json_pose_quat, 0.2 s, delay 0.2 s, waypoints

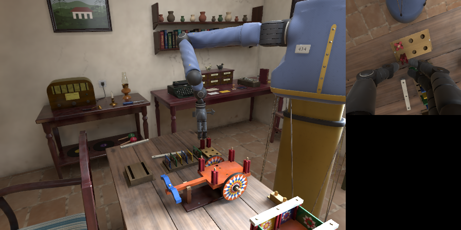R 430 -467 118, 2 4 -100, 70 71 4, 21, tips 0 -22 177, 15 22 178, -15 21 178. Base. Camera 1353 224 676, -66 -67 -34, -70 71 -4
{"arm": {"position": [0.430, -0.467, 0.118], "rotation": [0.001, 0.380, 0.925, 0.022], "gripper": 0.021, "thumb": [0.000, -0.022, 0.177], "index": [0.015, 0.022, 0.178], "middle": [-0.015, 0.021, 0.178]}, "base": [0.000, 0.000, 0.000]}

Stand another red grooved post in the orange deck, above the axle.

{"arm": {"position": [0.430, -0.464, 0.109], "thumb": [0.000, -0.023, 0.177], "index": [0.015, 0.022, 0.179]}}
